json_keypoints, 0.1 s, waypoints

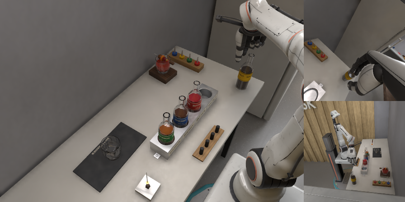R 352 -413 255, -1 1 -100, 17 -99 -1, 32, tips 21 39 177, 33 93 178, 9 93 178, -14 57 94, -30 55 85. Base. Camera 118 483 916, 42 -52 -74, -79 -61 -3
{"arm": {"points": [352.4, -414.6, 374.6, 347.2, -387.2, 255.0, 355.9, -438.9, 254.3], "thumb": [21.0, 39.3, 176.9], "index": [33.4, 92.9, 177.9], "middle": [9.3, 93.1, 178.3], "ring": [-14.1, 57.2, 93.9], "little": [-30.0, 55.3, 84.6]}, "base": [0.0, 0.0, 0.000]}

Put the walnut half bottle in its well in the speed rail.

{"arm": {"points": [340.8, -460.5, 371.1, 334.1, -437.4, 250.6, 345.2, -489.2, 251.7], "thumb": [21.2, 39.2, 176.9], "index": [33.6, 93.8, 177.8], "ring": [-14.1, 57.2, 93.8], "little": [-29.5, 55.2, 84.8]}, "base": [0.0, -0.3, 0.000]}
